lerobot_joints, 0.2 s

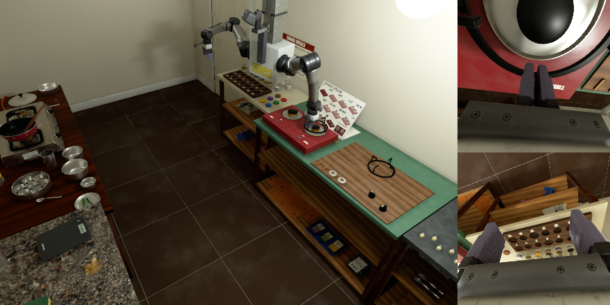R joints 69 124 -64 132 104 -88 28, 200 -530 1139, 0 0 -100, -29 -96 0, 94. L joints -43 137 -56 134 -61 -19 -16, 135 523 922, 0 0 -100, 18 98 0, 5. Torso joints 375. Base. Camera 1761 1524 2165, -51 -59 -63, -75 66 -1
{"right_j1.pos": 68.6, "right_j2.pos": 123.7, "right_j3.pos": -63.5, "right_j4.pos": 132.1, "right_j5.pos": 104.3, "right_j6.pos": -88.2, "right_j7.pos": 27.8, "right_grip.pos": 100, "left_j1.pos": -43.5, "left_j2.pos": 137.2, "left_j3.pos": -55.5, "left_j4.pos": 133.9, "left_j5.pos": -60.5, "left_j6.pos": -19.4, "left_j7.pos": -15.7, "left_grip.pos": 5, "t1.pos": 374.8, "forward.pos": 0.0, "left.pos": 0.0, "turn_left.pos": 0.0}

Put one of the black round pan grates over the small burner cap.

{"right_j1.pos": 68.6, "right_j2.pos": 123.6, "right_j3.pos": -63.6, "right_j4.pos": 132.1, "right_j5.pos": 104.2, "right_j6.pos": -88.1, "right_j7.pos": 27.8, "right_grip.pos": 100, "left_j1.pos": -45.7, "left_j2.pos": 135.4, "left_j3.pos": -53.1, "left_j4.pos": 132.9, "left_j5.pos": -55.1, "left_j6.pos": -19.9, "left_j7.pos": -20.0, "left_grip.pos": 0, "t1.pos": 374.8, "forward.pos": 0.1, "left.pos": 0.2, "turn_left.pos": 0.0}
